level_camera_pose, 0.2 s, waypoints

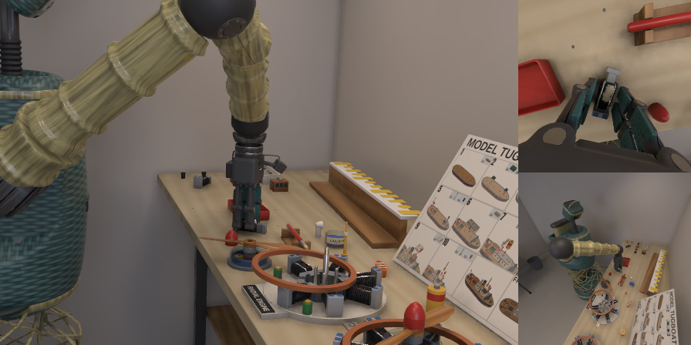R -13 425 1444, 0 100 1, -25 1 -97, 37. Camera 457, 1 21 98, 100 -4 0
R497606611500600501475501403037

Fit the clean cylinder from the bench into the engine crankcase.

R496590613500600501475501403037
